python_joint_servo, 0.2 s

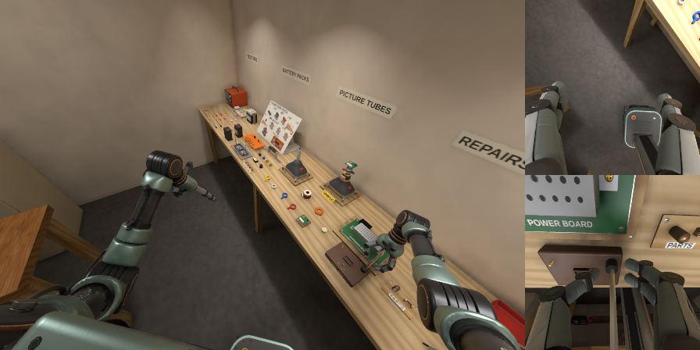R joints 36 20 38 25 -94 117, 501 -383 85, -25 23 -94, -70 -72 1, 34, tips 0 -26 145, 12 25 147, -12 25 146. L joints 18 29 107 28 -105 97, 538 366 302, 31 2 -95, -1 -100 -3, 126, tips 0 75 145, 12 -74 147, -12 -74 147. Torso joints 887. Base. Head 11 43. Camera 136 15 853, 71 13 -69, 18 -98 0
right.servo_j([0.632, 0.346, 0.655, 0.442, -1.638, 2.048])
right.gripper.move(0.034)
right.move_thumb(0.000, -0.026, 0.145)
right.move_index(0.012, 0.025, 0.147)
right.move_middle(-0.012, 0.025, 0.146)
left.servo_j([0.313, 0.499, 1.869, 0.493, -1.834, 1.694])
left.gripper.move(0.126)
left.move_thumb(0.000, 0.075, 0.145)
left.move_index(0.012, -0.074, 0.147)
left.move_middle(-0.012, -0.074, 0.147)
torso.move(0.887)
base.move(0.000, 0.000, 0.000)
head.move(0.185, 0.758)

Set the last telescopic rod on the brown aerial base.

right.servo_j([0.596, 0.403, 0.728, 0.458, -1.709, 1.922])
left.servo_j([0.311, 0.500, 1.874, 0.495, -1.836, 1.697])
